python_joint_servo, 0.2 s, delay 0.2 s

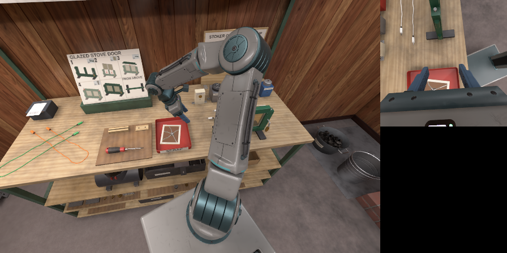R joints 49 39 62 114 -61 80 -28, 472 -120 228, -16 -48 -86, -95 32 0, 64. Torso joints 590. Base. Head -28 50. Camera -8 114 778, 57 -30 -77, -47 -88 0
arm.servo_j([0.855, 0.687, 1.090, 1.997, -1.066, 1.402, -0.485])
arm.gripper.move(0.064)
torso.move(0.590)
base.move(0.000, 0.000, 0.000)
head.move(-0.489, 0.872)

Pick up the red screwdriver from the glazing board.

arm.servo_j([0.531, 0.836, 1.034, 1.856, -1.045, 1.487, -0.287])
